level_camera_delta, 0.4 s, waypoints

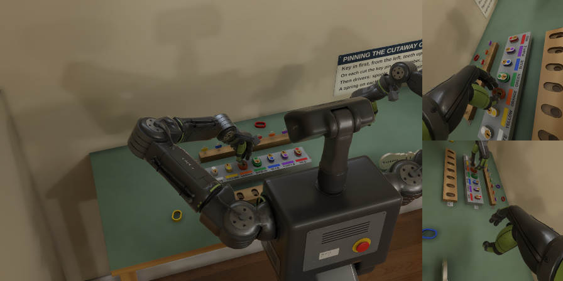R 451 1043 1383, 0 100 0, -95 0 32, 50, tips 15 14 124, 24 79 125, 6 79 125, -10 40 66, -22 39 59. L 64 1131 1308, 0 100 -1, -51 -1 -86, 17, tips 15 -30 124, 24 -62 126, 6 -63 125, -10 -40 66, -21 -39 59. Base. Camera 1998, -2 63 78, 100 4 0

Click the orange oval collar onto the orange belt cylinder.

R500500500500500500501t500500500i500500500r500500499l500500500 L498499501499557500496t500498500i500500499m500501500r500500500l500499500
